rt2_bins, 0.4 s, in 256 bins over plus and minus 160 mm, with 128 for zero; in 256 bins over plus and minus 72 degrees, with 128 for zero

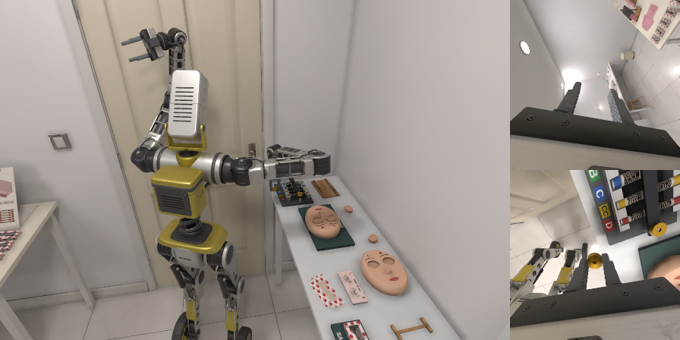R 328 -283 109, 0 0 -100, 29 -96 0, 26. L 128 241 785, -81 57 -15, -6 -33 -94, 50. Base. Camera -904 -565 960, 82 26 -51, 28 -96 -3

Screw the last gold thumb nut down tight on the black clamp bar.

0 161 120 134 128 128 150 213 128 128 128 128 128 128 139 128 128 128
